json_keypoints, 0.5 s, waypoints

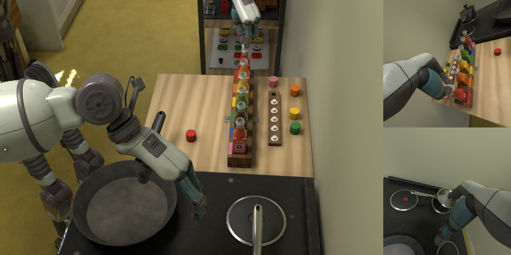R 805 -245 324, 0 0 -100, 100 0 0, 119, tips 21 -14 152, 30 130 154, 6 130 155. L 590 462 195, 3 -1 -100, -88 47 -3, 0, tips 22 -44 153, 24 -71 155, 9 -55 81. Base. Camera 1191 -673 1084, -42 56 -71, 83 55 -5
{"right": {"points": [804.6, -244.6, 444.4, 735.2, -244.6, 324.3, 874.2, -244.6, 324.4], "thumb": [21.3, -13.6, 151.9], "index": [30.0, 129.6, 153.6], "middle": [5.7, 130.3, 154.5]}, "left": {"points": [586.9, 463.7, 314.5, 581.5, 467.1, 194.3, 599.2, 457.6, 194.9], "thumb": [21.7, -44.0, 152.7], "index": [24.4, -71.3, 154.8], "middle": [8.8, -55.5, 80.6]}, "base": [0.0, 0.0, 0.000]}

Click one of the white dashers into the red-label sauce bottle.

{"right": {"points": [805.2, -245.0, 444.1, 735.8, -245.0, 324.0, 874.8, -245.0, 324.1], "index": [30.0, 129.5, 153.6], "middle": [5.7, 130.2, 154.5]}, "left": {"points": [587.0, 463.4, 290.5, 581.6, 466.8, 170.2, 599.2, 457.3, 170.8], "thumb": [22.6, -52.6, 150.5], "index": [25.6, -62.5, 152.4], "middle": [8.8, -55.5, 78.9]}, "base": [0.1, 0.0, 0.000]}
